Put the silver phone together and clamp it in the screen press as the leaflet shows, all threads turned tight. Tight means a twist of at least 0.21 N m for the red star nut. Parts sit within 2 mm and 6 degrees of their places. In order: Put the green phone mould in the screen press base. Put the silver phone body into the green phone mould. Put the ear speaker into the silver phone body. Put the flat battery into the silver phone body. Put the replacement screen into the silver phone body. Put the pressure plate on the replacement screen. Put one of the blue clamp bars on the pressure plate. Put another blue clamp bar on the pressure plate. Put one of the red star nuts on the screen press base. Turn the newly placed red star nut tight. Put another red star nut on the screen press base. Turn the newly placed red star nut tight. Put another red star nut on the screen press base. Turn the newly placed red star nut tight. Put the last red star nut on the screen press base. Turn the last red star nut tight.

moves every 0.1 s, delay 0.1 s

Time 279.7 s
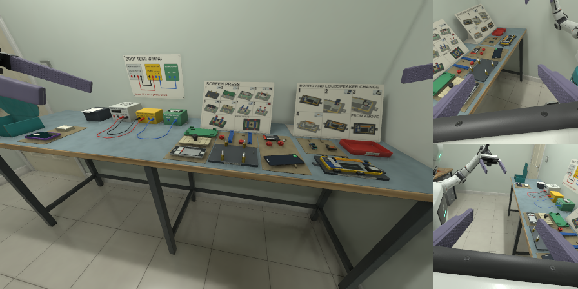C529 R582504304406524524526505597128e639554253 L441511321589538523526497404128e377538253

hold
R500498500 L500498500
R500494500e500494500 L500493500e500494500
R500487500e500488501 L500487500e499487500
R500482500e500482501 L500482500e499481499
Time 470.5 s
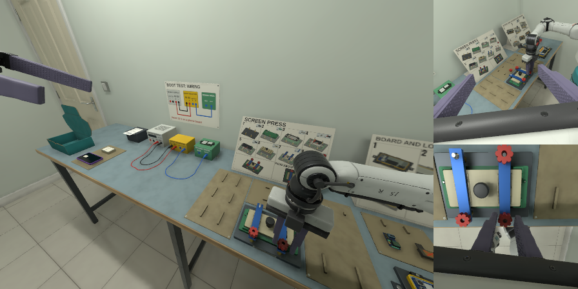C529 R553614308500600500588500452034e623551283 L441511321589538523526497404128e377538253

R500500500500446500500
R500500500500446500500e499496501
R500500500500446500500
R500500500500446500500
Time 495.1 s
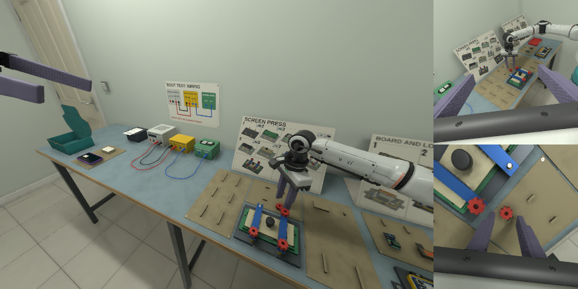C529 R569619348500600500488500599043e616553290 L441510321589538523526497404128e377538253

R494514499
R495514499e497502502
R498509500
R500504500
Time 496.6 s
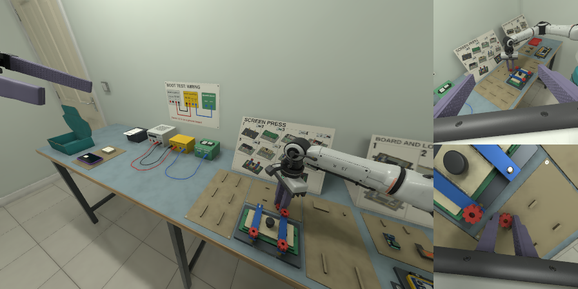C529 R568625348500600500487500599026e615555290 L441511321589538523526497404128e376538252

R499473500500498500500
R496469499500489500500
R491472499500478500500
R486480499499465500500
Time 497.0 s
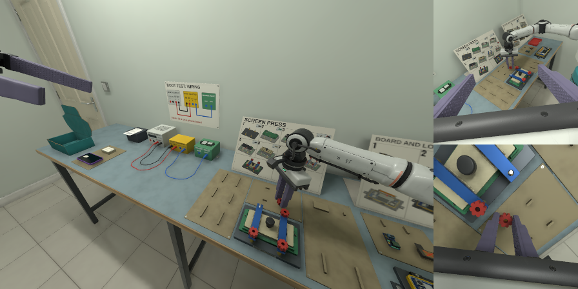C529 R567616348500600500479500598026e616552291 L441511321589538523526497404128e376538252

R483488498499456500500
R482492498500452500500
R481493498500451500500
R481495498500451500500
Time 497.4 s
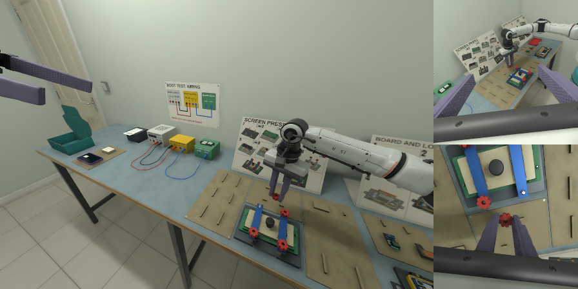C529 R560609347500600500426500567026e612549294 L441511321589538523526497404128e377538252

R481496498500451500500
R481498498500451500500
R482499498500452500500
R483500498500455500500
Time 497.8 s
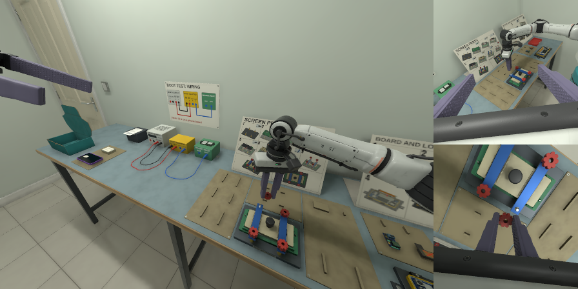C529 R551607346500600500400500497026e607549297 L441511321589538523526497404128e376538252

R484502498500460501500
R489504498500472501500
R495504499500484500500
R498502500500493500500
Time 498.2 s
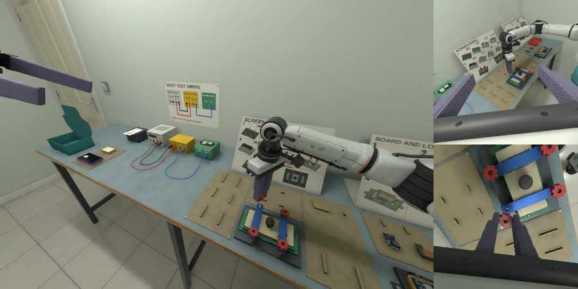C529 R545608346500600500418500442026e603549299 L441511321589538523526497404128e377538252

hold
R500500500500500500500
hold
R501501499
R503502497e504497498
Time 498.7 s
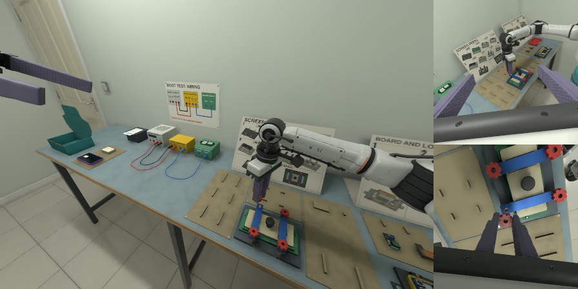C529 R544608345500600500422500437026e603549300 L441511321589538523526497404128e376538252

R505503494
R504504494
R503505496
R502504498
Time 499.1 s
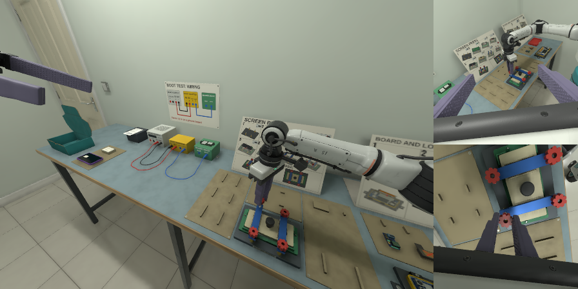C529 R546610343500600500422500437026e605549298 L441511321589538523526497404128e376538252

R501504499
R500505500
R500506500
R499505500
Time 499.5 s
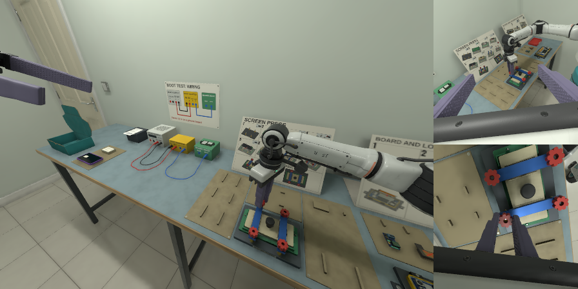C529 R546612343500600500422500437026e606550298 L441511321589538523526497404128e376538252

R500504500
hold
R500502500
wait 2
R500502500500522500500
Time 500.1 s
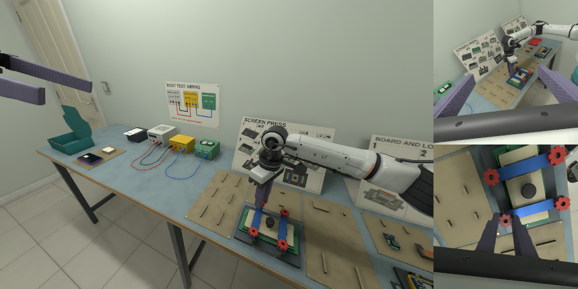C529 R546613343500600500422500437026e606550298 L441511321589538523526497404128e376538253

R500502500500545500500
R500502500500552500500
R500502500500553500500
R501502500500553500500
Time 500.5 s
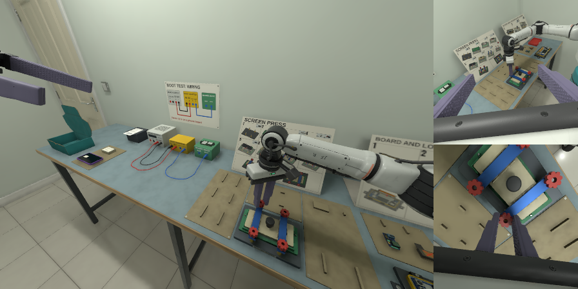C529 R546613343500600500401500486026e606551298 L441511321589538523526497404128e377538253

R501501500500553500500
R501501500500554500500
R501501500500554500500
R501501500500553500500
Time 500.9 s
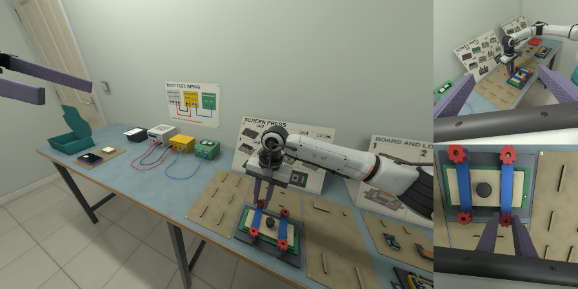C529 R546613343500600500422500562026e606552298 L441511321589538523526497404128e377538252

R502501500500553500500
R502501500500553500500e499499501
R502501499500553500500
R502501499500553500500
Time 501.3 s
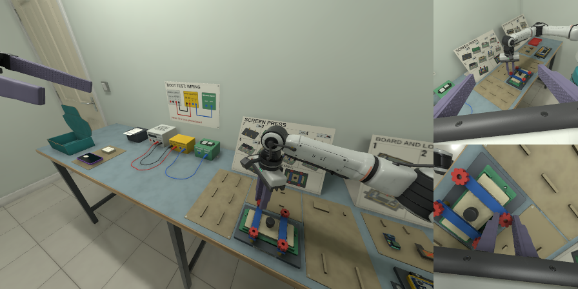C529 R546613343500600500491500600026e606553298 L441511321589538523526497404128e377538252

R502501499499553500500
R502501499499552500500
R502501499500552500500
R502501498499553500500
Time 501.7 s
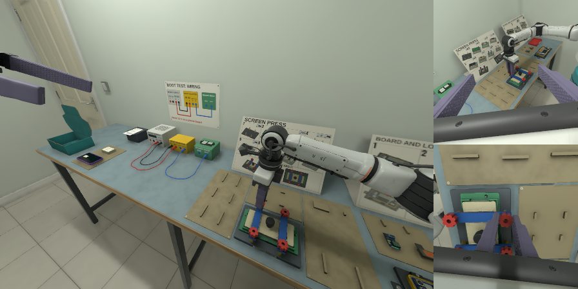C529 R546613343500600500566500575026e605553298 L441511321589538523526497404128e377538252

R501501498499553500500
R501501498499553500500
R501501498499553500500
R501501498499553500500
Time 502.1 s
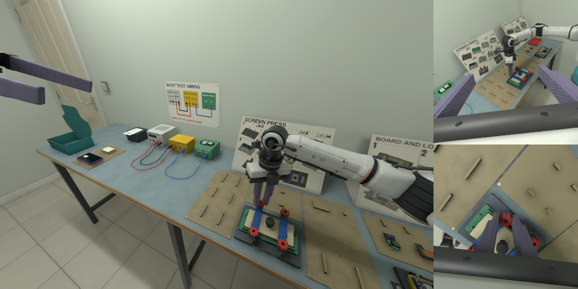C529 R546613344500600501600500504026e605555298 L441511321589538523526497404128e377538252

R501501498499553500500
R500501498499553500500e500500500
R500501498499552500500
R500501498499552500500
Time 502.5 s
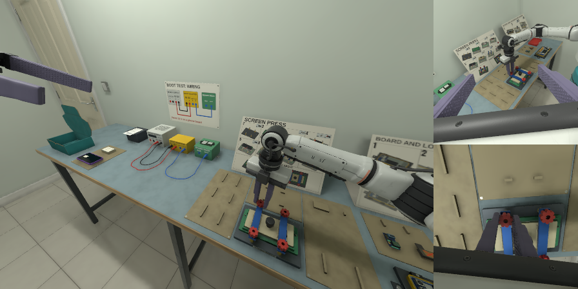C529 R546613343500600501572500430026e605556298 L441511321589538523526497404128e377538252

R500501498500553500500
R500501499500553500500
R500501499499549500510
R500501499500532500505
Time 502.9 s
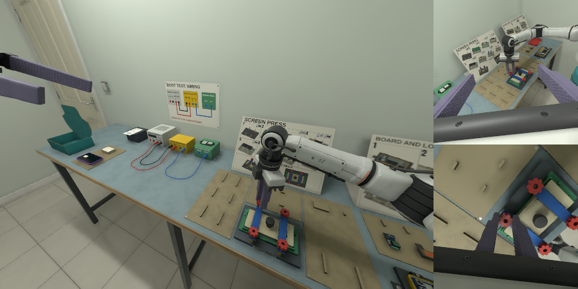C529 R546613343500600500499500400026e605557298 L441511321589538523526497404128e377538252

R500501499500514500508
hold
R499499500500497501500
R499499501500477501500
